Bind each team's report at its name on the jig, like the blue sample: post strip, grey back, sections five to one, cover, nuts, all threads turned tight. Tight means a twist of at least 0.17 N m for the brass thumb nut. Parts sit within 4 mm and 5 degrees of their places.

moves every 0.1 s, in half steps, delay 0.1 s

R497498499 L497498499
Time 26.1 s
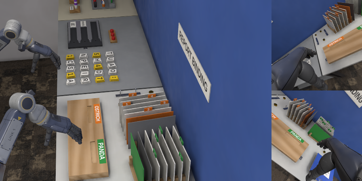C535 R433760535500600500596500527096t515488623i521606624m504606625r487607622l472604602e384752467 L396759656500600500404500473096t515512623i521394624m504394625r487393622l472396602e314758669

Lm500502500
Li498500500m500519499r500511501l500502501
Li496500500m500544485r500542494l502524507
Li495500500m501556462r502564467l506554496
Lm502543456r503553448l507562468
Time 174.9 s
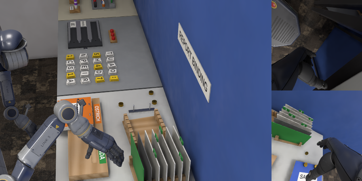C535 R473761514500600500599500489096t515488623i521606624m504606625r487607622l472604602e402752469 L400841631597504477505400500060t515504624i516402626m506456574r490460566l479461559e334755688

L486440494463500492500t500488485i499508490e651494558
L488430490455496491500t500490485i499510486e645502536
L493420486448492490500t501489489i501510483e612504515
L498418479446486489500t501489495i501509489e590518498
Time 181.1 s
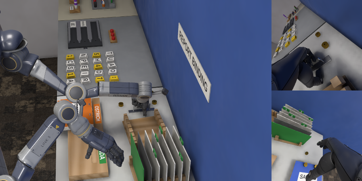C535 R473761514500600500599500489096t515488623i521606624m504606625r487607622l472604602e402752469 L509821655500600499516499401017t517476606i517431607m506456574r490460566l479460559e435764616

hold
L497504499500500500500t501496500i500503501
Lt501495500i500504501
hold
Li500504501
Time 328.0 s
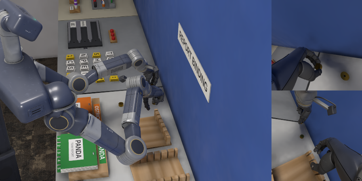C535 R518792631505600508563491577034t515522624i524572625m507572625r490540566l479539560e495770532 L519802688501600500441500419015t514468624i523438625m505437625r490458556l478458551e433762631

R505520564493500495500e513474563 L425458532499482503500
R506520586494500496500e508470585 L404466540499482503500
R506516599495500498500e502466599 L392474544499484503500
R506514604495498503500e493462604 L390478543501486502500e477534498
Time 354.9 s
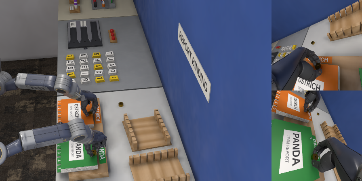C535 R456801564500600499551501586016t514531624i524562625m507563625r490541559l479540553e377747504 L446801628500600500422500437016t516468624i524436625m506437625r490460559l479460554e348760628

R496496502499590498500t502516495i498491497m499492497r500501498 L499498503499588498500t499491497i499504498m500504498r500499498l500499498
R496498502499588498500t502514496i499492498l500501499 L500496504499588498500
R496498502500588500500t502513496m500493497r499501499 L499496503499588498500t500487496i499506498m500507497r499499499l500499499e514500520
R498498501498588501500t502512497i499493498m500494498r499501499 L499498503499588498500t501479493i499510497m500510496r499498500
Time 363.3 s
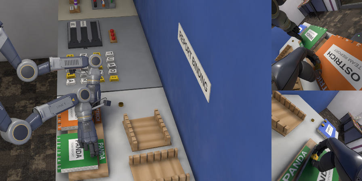C535 R456801564501600500517500401016t514532624i524563625m506562625r490543556l478542551e390752538 L447802629501600499518500598016t515468623i524438624m506437625r490457556l478458551e380747635

R497498499501562502500t504517495i499493498m500491497 L500496500501562502500
Rt504514496i499494498m500492497 L498496501501526502500
R497498499501506502500t503513497i499495499m500493498 Lt500477491i498511497m499514495
Rt503511497i499496499m500494498 Lt499479492i498509497m499513495
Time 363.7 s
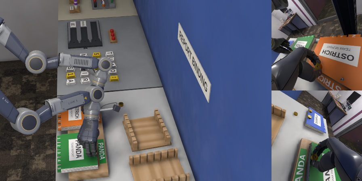C535 R456801564502600500481500402017t514531624i524563625m506562625r490543556l478542551e397747547 L447802629501600499553500585016t515468624i524438624m507437625r490457556l478458551e390739639

Rt503510497i499497499m500495498 Lt499481493m499512495
Rt503508498i499498499m500496498 Lt499484495i499507498m499509496
R498500501499498503500t501503499i500499499m500498499 L499498503501498502500t500493498i500503499m500504498
R498500501499496503500t500499500i501500500m500501500 L499498503501494502500t500501500i500499500m500499500
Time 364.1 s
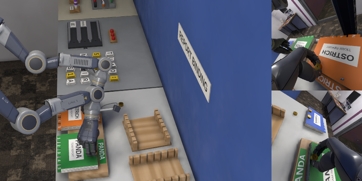C535 R456801564501600500480500402018t514530624i523564625m507563626r490543556l478542551e397747547 L447802629501600499553500585017t515469624i524438625m506437625r490457556l478458551e390739639

R498498501501488502500t500498500i500501500m500502500 L499496503501488502500t500502500i500498500m501498500
R496498502500478500500t500497500i500503500m500503500 L497496504501480502500t500503500i500497500m500497500
R496498502500450500500t500496500i499504500m500504500e476518465 L496496502501448502500t500503500i500496500m500497500
R496496500500414500500t500496500i500505500m500505500r500499504l500499501 L495496503501414502500t500503500
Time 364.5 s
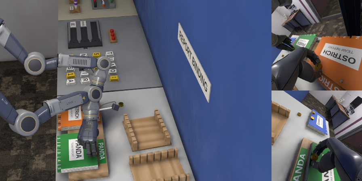C535 R456801565500600500494500400023t514528624i524566625m507566626r490543556l478542551e396748546 L447801629501600500541500591023t515471624i525434625m507433625r490457556l478458551e389741638

R494496501500396500500i500502500m500504499l501498505 L495496503500398500500e423552462
R494496501500392500500t501499500m500502499r500498507l500499504 L494494501500396500500m500499500
R497496499500392500500r500500504l500499503e421528438 L496494500500394500500t500501500r500501502l500501501
R499496498500392500500m500499500r500501503l500500502 L500496500500394500500r501503503
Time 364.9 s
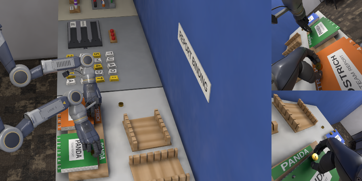C535 R456801565500600500565500424030t514525624i524569625m507570625r490541561l478540555e383755532 L447801629500600500466500594027t515474624i524432625m507432625r490457556l478458551e372752631

R499498498500396500500r500500502 L502498499500398500500r500502506l501502505
R499498498499400498500r500500502l501500502e431512473 L500498500500402500500t500501501i499499501r500501504l501501504
R501498497499404498500 L500498500500404500500r500500503l501502504
R500500496500408500500r500499501l501500502 L499498498500408500500r500499504l501502503e448506490
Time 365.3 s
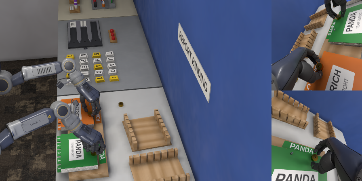C535 R456800565500600500600500492029t515525624i524569625m507569625r490542564l478540557e366759524 L447800629500600500411499545028t514475624i524432625m507431625r490460561l479460555e352759629

R500502496500410500500r500499501 L499498498499410498500l501501503
R500502496500408500500e543454415 L498500496500410500500r500499503e481492465
R500500496501406502500r500499501l500500501 L498500496500408500500r500500502
R500498496499404503500 L498500496500406500500l500500501
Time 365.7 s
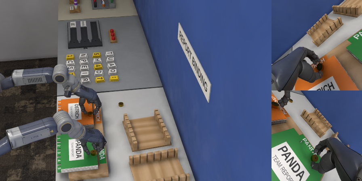C535 R456800564501600499582500558029t515525624i524569625m507569625r490541565l479540559e367754511 L447800629500600500402500478029t514475625i523431626m507431625r490459565l479462558e343760625

R502498499501404502500 L497500499500404500500r500501501
R501496502501400502500 L497500499499400503500l500499501
R499496503500394500500 L497500499499394503500
R499494503500392500500 L498498501499392503500
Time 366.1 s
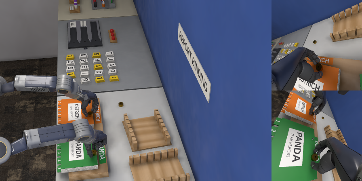C535 R456801564500600499521501598029t515525624i524569625m507569625r490540566l478539559e385741501 L447801628500600499442500419029t514475625i523431626m507431625r490460566l479461559e349753611

R500494504501392502500 L499496503501392502500
R500498504503392501500 L501498502500394500500
R499506503502392499500 L499506503500396500500
R498504501499424498500 L497504504500426500500
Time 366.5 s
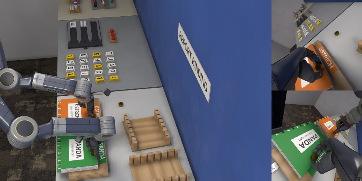C535 R457801564500600500443500582029t515525624i524569625m507569625r490540566l478539559e405731513 L447801628500600500518500402029t514475625i523431626m507431625r490460566l479461560e370739603

R496498502500468500500 L496498502500468500500
hold
R494498496
L496498500500500500500
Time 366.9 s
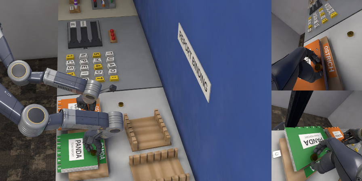C535 R457801564500600501425500566029t515525624i524569625m507569625r490540566l478539559e412727523 L447801628500600500541500409029t514475625i523431626m507431625r490460566l479461560e381732606

hold
Rt500501500m500499500 L500500504t501497500i500503500m500502500
R499500503497502499500t500504500i500497500m500496500 L500500504t501494500i500506500m500505500
R498500501497504499500 L499500503500504500500m500505500e505494497
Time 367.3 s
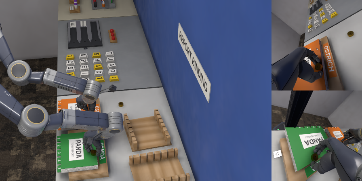C535 R457801564500600500425500566029t515525624i524569625m507568625r490540566l478539559e412727523 L447802628500600500541500409026t515474625i523433626m507432625r490460566l479461560e381732606

R496500500499504498500t500504500i500497500m500496500e506496499 L497498504500506500500t500498499i500502499m500501499
R496498500500506500500t500504500i500497500m500496500 L496498502500506500500t501488496i500506498m499505498r500500498l500500499
R496496502500530500500i500497500m500497500 L496498502499528498500t502478492i499510496m499510495r500500497l500500497
R497496504499566498500t500501500i500501500m500499500 L496498502499562498500t503470488i498514495m499514494
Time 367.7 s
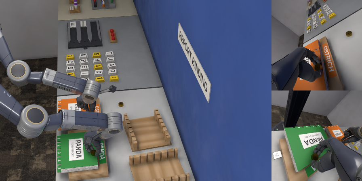C535 R457802564500600499429501571020t515530624i524566625m507565625r490540566l478539559e412726522 L447802628500600500536500407018t515470624i524438625m506435625r490460565l479461559e381732605

R496496502499586498500t501514495i499494498m499493497r500500498l501500499e435540425 L495496503500584500500t502473490i498512496m500513495r500500497
R496496500502592499500t503527489i498488496m499488494r500500497l501500497 L495496503500588500500t501476491i498509497m500511496r500500497l501499498
R494498501502592499500t505532486i498483495m499485493 L495496503500588500500t500474489i498511496m500512495l501499498
R495498504499592498500t505529487r500500497e420538459 L497498504500588500500t499475490i498511496r500500497l501499498e425548528
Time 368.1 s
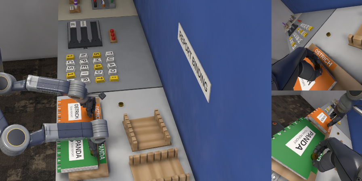C535 R457802563500600499485501599016t514533623i524565625m506562624r490540564l479540558e399734508 L447802628500600499476499403015t518468624i523439624m506436625r490460561l479460556e363744603

R496496506499592498500m499486494r500500497l500500498 L498498505499588498500t498478491i499510496m500511495l500500498
R495496504502590499500t506527489m500487495l500500498 L496496506499588498500t498481493i499508497m500510496r500499497l500500498
R495498504502590499500t506523491i497488496m500490496r500500497l500501498 L496498506499588498500t497483494i499506498m500508497l500500498
R496498506499592498500t506519494i497490497m500493497r500501497l501501498 L499498507499588498500t497485495i499505498m500507497r500499498l500499498
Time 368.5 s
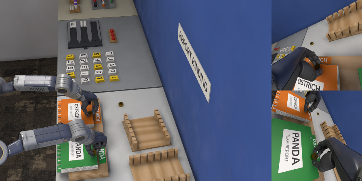C535 R457802563500600499551501586015t513533623i525564625m506561624r490540561l479540555e381743501 L447801628499600500421499439015t517468624i524439624m506436625r490460559l479460553e348754612

R496498506499592498500t505514496i498493498m500495498l501501498 L499498507499588498500t496486495
R496498506499592498500t504510497i499495498m500498499r500501497l500501498 L499498507499588498500t496487496i499505499m500506498r499499499
R496500506500592500500t504508498i499496499m500499500l500500498 L499498507499588498500t496486495l500499499
R496500506500592500500t504507498m500500499r500501498l500501498e480532577 L500498509499588498500t497483494i498507498m500508497r499499499e535498512
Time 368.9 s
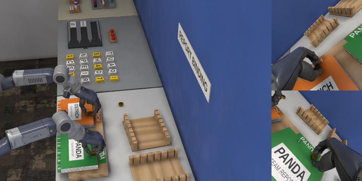C535 R456801563500600500594500533017t514531624i524564625m506561625r490541558l479541552e367754511 L447802628500600500400500501016t517469624i524439625m506436625r490459557l479459552e344760625

R496500506497592499500t504510497m500498499r500501499 L502500508497588499500r500499499e554490496
R499498507497592499500t505513496i499494498m500496498r500502499 L502498508497588499500t497484494r500498499e572484496
R499498507497592499500t505516495i499492497m500495498 L502498508497588499500e580478501
R499500507497590499500t505520493i498489496m500493497 L502498508498588501500e588472508
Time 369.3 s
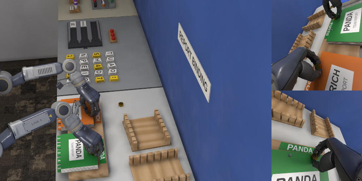C535 R456801564500600500594500465017t514531624i523565625m506562624r490542556l478542551e367759524 L446802628500600500422500563016t517468624i523438625m507435625r490457556l478458551e353758627

R499498507497590499500t505521493m500492497 L504498507500588500500t497482494i499508497m499509496e590468516
R499498507499592498500t505523492i498488497m500492497 L504498507497588499500t497481493i499509497m499510495e589464523
R501498506499592498500i499488496 L503498505497588499500e586458531
R501498506498592501500t506522492 L503498505500588500500t497480493m500511496
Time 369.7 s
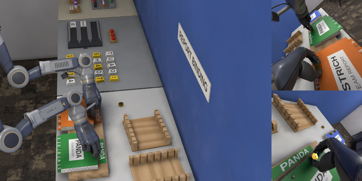C535 R456802564501600500550499414016t514532624i523565625m506561624r490543556l478542551e383755532 L446802629500600500478500597016t517468623i524439625m506436625r490457556l478458551e371752630

R502500504498592501500t506520493i498489496 L504498503500588500500t497479492i498509497m500511496
R503500501500590500500t506517494i498491497m500494497 L504498500500588500500
R503500501500564500500t506516495m500495498 L503498501498562501500t496479492
R503500501501528502500 L503498501499526503500t496480493
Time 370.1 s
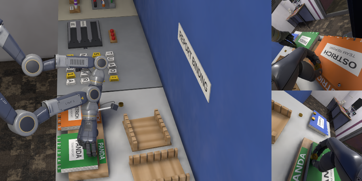C535 R456802565501600499486499401016t513532624i523564625m506562624r490543556l478542551e396748545 L447802629501600500541500591015t517468624i524439625m506436625r490457556l478458551e387742637

Rt507516495m500494498
Rt507517495 Lt496482493i498508497m500511495
Rt506515495i499491497 Lt496484494m500509496
Rt502507498i499496499m500498499 L504498498500498500500t498493498i499503499m500504498
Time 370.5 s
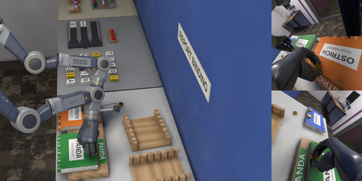C535 R456802565501600500480500402016t514532624i523565625m506561624r490543556l478542551e398746548 L447802629500600500546500589016t516468624i524439624m506435625r490457556l478458551e390740638

R502500499498496501500t499500500i500501500m500501500 L504498498500496500500t501500500i501500500m499500500
R502500499498488501500t499498500i500502500m500502500 L503498501500488500500t500502500i500498500m500499500
R500500500500480500500t500497500i500503500m500503500 L503498501500480500500t500503500i500497500m500497500
R498498501500452500500t501497500i500503500m500504500e479520466 L500498500500452500500t499504500i499497500m500497500
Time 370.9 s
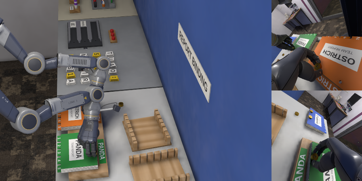C535 R457802565501600499485499401020t513530624i523566625m506564625r490543556l478542551e398746547 L447802629500600500541500591020t517469624i524436625m506433625r490457556l478458551e389740638

R496496502499416503500i500502500 L498496501500416500500
R494496501499396503500i500499500 L495494503501398502500m500500501e423550460
R494494501498392501500t500499500 L495492503500394500500m500501500
R494494501500392500500t500498500i500499500m500501500r500498502l500499501e420530437 L498494501500394500500
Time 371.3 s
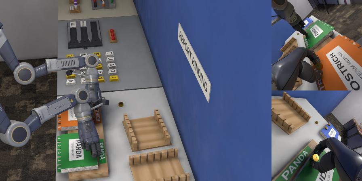C535 R457801564500600499546500411025t514528624i523568625m506567624r490543556l478542551e389752536 L447801629500600500481500598026t516473624i524433625m506431625r490457556l478458551e377750632

R498496501500392500500t501498500i500501500r500498506l501498505 L498496501500394500500
R502498499500394500500t501498500r500500505l500499504 L500496500500396500500
R501498497500398500500m500501500r500499503l501498504e429512468 L502498499500400500500e418522491
R498498496500404500500r500500502l500498503 L502498499499404498500
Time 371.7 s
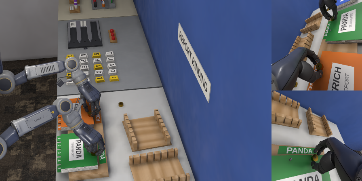C535 R457801565500600500596500472028t515525624i523568625m506568625r490541561l479540555e370758525 L447801629499600500417499555025t516473624i524433625m506432625r490457556l478458551e356758627

R498500496500408500500m500501501l500498503e483488451 L499498498499408498500t500501500r500501502l500501501e450504484
R498502496500408500500r500500502l500500502 L497500499500412500500i500499500r500502503l501502502
R499502494498408501500r500500502l500500502 L497500495500410500500t500501500
R500500496498406501500 L498500496500408500500m500499500r500501504l501502503
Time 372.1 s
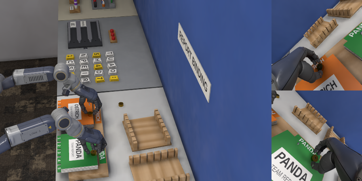C535 R456801565501600499591500541028t515525624i523568625m506569625r491541563l479539558e365756515 L447801629500600500401500490026t516474624i524433625m506432625r490458558l478459552e344759624

R501498497501404502500r499500502l500500501 L498500496499406503500i500499500r500501504l500500502e524464422
R502498499501404502500 L498500496499404503500r500500502l500500502
R503498501499400503500r500500502 L498500496499400503500r500500501
R501496502499396503500 L498500501501396502500r500500501l500500502
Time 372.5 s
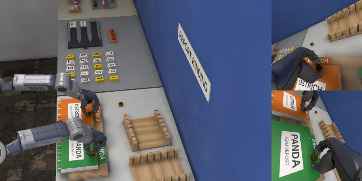C535 R456801564501600498542501591028t515525624i523568625m506569626r490541565l478539559e380743501 L447801628500600499431500427028t516474624i524432625m506431625r490459561l478460555e348753610

R500494504501392502500 L499498503501394502500t500501500r500500502
R500494504503390501500 L499496503501392502500i500499500r500501503
R500498504503392501500 L501498502501394502500r500500502l500500502
R498504501500396500500 L499504503500396500500r500500502
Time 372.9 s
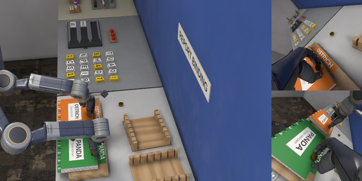C535 R457801564500600499462501593028t515525624i523568625m506569626r490541566l478539559e400733509 L447801628500600499504499400029t516475624i524432625m506431625r490460564l478460557e366740601

R496504502500420500500 L497504504500422500500r500500502
R496500502500462500500 L496500502500462500500l501500501
hold
Lt499500501i500500501
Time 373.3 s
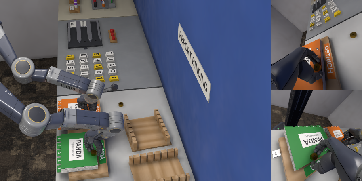C535 R457802565500600500425500566028t515525624i523568625m506569626r490541566l478539559e413726524 L448802629500600500548500412029t516475624i524431625m506431625r490460566l478460558e384730607

Ll500501501
hold
hold
R496500502
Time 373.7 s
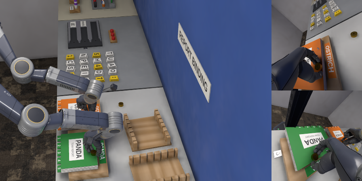C535 R457802564500600500425500566028t515525624i523568625m506569626r490541566l478539559e413726524 L447802628500600500548500412029t515475625i524431626m506431625r490460566l478461559e385730607

hold
L496498500
Li500499499
Rm501500500
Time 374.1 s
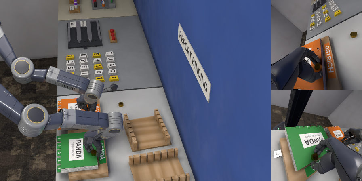C535 R457802564500600500425501566028t515525624i523568625m506569625r490541566l478539559e412726523 L447802628500600500548500412029t515475625i524432626m506431625r490460566l478461560e385730607

Rt500503501i500497501m501496500e506492504 Lt500494500i500505500m500503501
R496498500m500495500 L495500503500502500500i500503500m500504500
R496496497500502500500t500504500i500496500m500495500 L494498501500504500500i500504500m500505500
R496496500500504500500t501504499m500498499 L494498501500506500500t501495499m500503499
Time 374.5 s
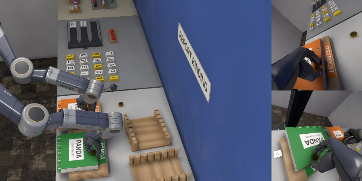C535 R457802564500600500425500566024t515527625i523566626m506566626r490541566l478539559e413725523 L447802628500600500547500412022t515471625i524435625m506434625r490460566l478461560e384730607

R496496500500512500500t502515496i499492498m500493497r500500498l501501499 L496498502500512500500t501484495i499507498m500507497r500500498l501499498e489502492
R496496502499542498500t503524491i499488496m499488495r500500497l501501497 L496498502499540498500t503474490i498512496m500511495r500500497
R496496502499574498500t502522492m499489495 L496496502499572498500t502473489i498513496m500512495l501499497
R496496500502588499500t502519493r500500497e432538429 L495496503502588499500t502475490r500500497e406554481
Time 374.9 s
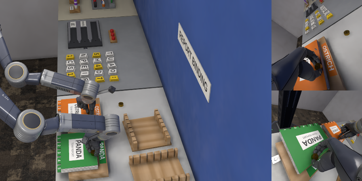C535 R457802564500600499442501582017t515532624i524564625m506564625r490541564l479539557e410728518 L447802628500600499526499404016t516468624i523436625m506436624r490460564l479460558e379733603

R496496502502590499500t502517494i498491497m500491496r500500497l500500498 L496496502502592499500r500500497l500500498
R497496504500592500500m500490496l500500498 L497496504500592500500t501477491i499512496l500500498
R497496504500592500500t502515495m500492497r500500497l500500498e421536461 L498496505500592500500t501479492i499511497m499510496r500500497l500500498
R497496504499592498500t502514495i498493497r500500497l500501498 L497496504499592498500t500481493i499510497l500499498
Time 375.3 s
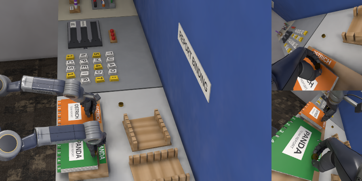C535 R456802563500600499507501600017t515532624i524563625m506564625r490540561l479540555e393737504 L447802628500600499459499409016t516467624i524436625m506436625r490460561l479460555e358745603

R497496504499592498500m500493497l500501498 L497496504501592497500t500483494i498508498m500508497r500499497l500499498
R499496503502592499500r500501497l500501498 L497496504502590499500t500485495m500507498r500499497l500499498
R498496501502590499500t503520493i499490497m499490496l500501498 L497498504500590500500t500486496i498507498m500506498l500499498
R498496501500592500500t504526489i498487496m499487494r499501498 L499498503499592498500t499488496i499507498r500499498l500499498e489526559
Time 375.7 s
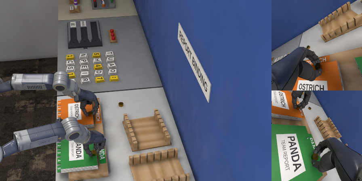C535 R456802564500600500569500572017t515532623i523564624m507564625r491541558l479541552e377745501 L446802628500600500410500456017t516468624i524436625m506436625r490459558l478459553e345755614

R498496501499592498500t504528488i498485495m499486493r499501499l500501499 L499498503499592498500t499489496i499506498m500505498
R498498501499592498500t504529488i498484495m500485494 L499498503498592501500i500505498r499499499
R498498501500592500500r500502499 L499498503498592501500t499489497m501504498r499499499
R498498501498592501500t504527489i498486495m500486494e518514556 L499498503498592501500t499486496i499507498m500506498
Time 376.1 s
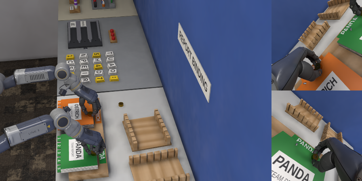C535 R456802564500600501599500512016t514532623i524562625m506563625r490542556l478542551e364757516 L446802628500600501403500524017t516468624i524436625m506436625r490458556l478458551e345759625

R498498501497594499500t504523491i498489496m499488495 L499496503498592501500t500481494i498509498m500508497
R498498501497594499500t504518494i498492497m499491496 L499496503497592499500t500480493i498509497m500509496r500499500e589474499
R496498502498592501500t504515495i498494498m499493497 L499496503497592499500i499510497
R498496501498592501500t504512497i498495499m500494498 L499496503498592501500t499483494i499509497m500508497
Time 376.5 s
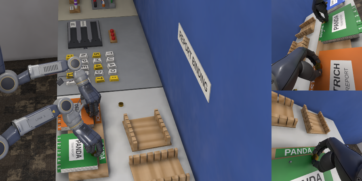C535 R456802564500600500584500446016t514532624i524563625m506564625r490543556l478542551e371758526 L447802629501600501440500580017t516468624i523436625m506436625r490457556l478458551e359756626

R498496501500592500500t503510497e585470547 L499496503499592503500t499484495i499508498
R496496502500592500500 L498496501499592503500m500507497
R496498502500592500500t502512497i499493498 L498496501498592501500t499485495
R498498501500592500500t502508498i499495498m500496498 L498498501500592500500t499486496i499507498m500506498
